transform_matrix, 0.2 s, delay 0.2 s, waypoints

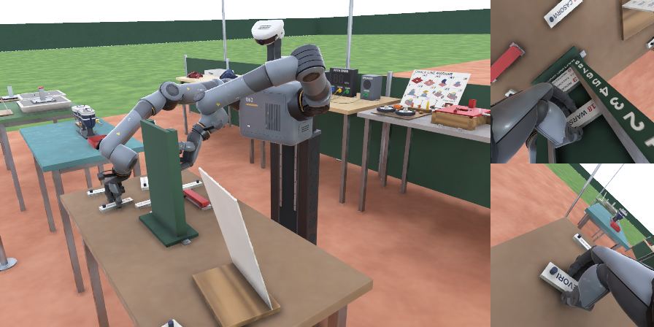R 660 -295 17, 0 -1 -100, -18 -98 1, 28, tips 16 23 124, 25 67 125, 6 67 124, -13 40 65. L 632 -7 231, 96 -28 0, 0 1 100, 27, tips 17 -25 123, 25 -68 124, 6 -69 124, -14 -43 56. Base. Camera 1345 895 612, -73 -60 -34, -63 78 -3
right matrix: 0.983 -0.185 -0.003 0.660 -0.185 -0.983 -0.005 -0.295 -0.002 0.005 -1.000 0.017; gripper: 0.028; thumb: 0.016 0.023 0.124; index: 0.025 0.067 0.125; middle: 0.006 0.067 0.124; ring: -0.013 0.040 0.065
left matrix: 0.281 0.004 0.960 0.632 0.960 0.015 -0.281 -0.007 -0.015 1.000 0.000 0.231; gripper: 0.027; thumb: 0.017 -0.025 0.123; index: 0.025 -0.068 0.124; middle: 0.006 -0.069 0.124; ring: -0.014 -0.043 0.056
base: 0.000 0.000 0.000

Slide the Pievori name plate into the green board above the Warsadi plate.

right matrix: 0.981 -0.193 -0.012 0.660 -0.194 -0.981 -0.011 -0.295 -0.010 0.013 -1.000 0.016; gripper: 0.014; thumb: 0.017 0.037 0.120; index: 0.024 0.060 0.123; middle: 0.006 0.061 0.122; ring: -0.013 0.040 0.062
left matrix: 0.272 0.010 0.962 0.631 0.962 0.006 -0.273 -0.007 -0.009 1.000 -0.008 0.196; gripper: 0.013; thumb: 0.018 -0.038 0.120; index: 0.025 -0.061 0.123; middle: 0.006 -0.064 0.123; ring: -0.013 -0.043 0.056
base: -0.001 0.000 0.000
